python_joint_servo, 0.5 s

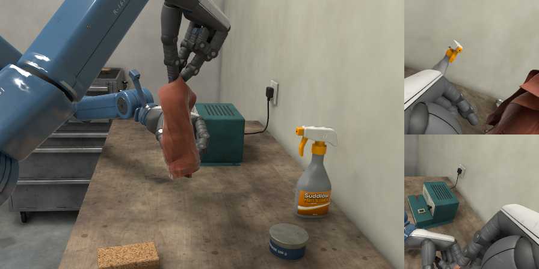R joints 62 21 -30 99 69 -98 14, 735 -44 351, -18 18 -97, 71 71 0, 0, tips 21 56 177, 34 72 178, 9 75 178, -15 61 79, -31 59 72. L joints 31 35 -44 108 45 -29 79, 752 -19 158, 8 -94 -33, -100 -8 -1, 14, tips 21 -41 177, 26 -92 178, 5 -62 105, -14 -57 94, -30 -55 85. Torso joints 468. Camera 762 -856 469, 3 95 -30, 100 -2 4
right.servo_j([1.075, 0.373, -0.527, 1.723, 1.210, -1.710, 0.244])
right.gripper.move(0.000)
right.move_thumb(0.021, 0.056, 0.177)
right.move_index(0.034, 0.072, 0.178)
right.move_middle(0.009, 0.075, 0.178)
right.move_ring(-0.015, 0.061, 0.079)
right.move_little(-0.031, 0.059, 0.072)
left.servo_j([0.544, 0.614, -0.764, 1.889, 0.789, -0.514, 1.386])
left.gripper.move(0.014)
left.move_thumb(0.021, -0.041, 0.177)
left.move_index(0.026, -0.092, 0.178)
left.move_middle(0.005, -0.062, 0.105)
left.move_ring(-0.014, -0.057, 0.094)
left.move_little(-0.030, -0.055, 0.085)
torso.move(0.468)

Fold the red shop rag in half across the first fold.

right.servo_j([1.075, 0.372, -0.528, 1.724, 1.210, -1.711, 0.246])
right.move_thumb(0.023, 0.074, 0.171)
right.move_index(0.032, 0.064, 0.176)
right.move_middle(0.008, 0.067, 0.174)
right.move_ring(-0.014, 0.060, 0.080)
left.servo_j([0.566, 0.547, -0.792, 1.843, 0.778, -0.519, 1.367])
left.move_thumb(0.021, -0.040, 0.176)
left.move_index(0.027, -0.093, 0.178)
left.move_middle(0.003, -0.062, 0.106)
left.move_little(-0.030, -0.055, 0.084)
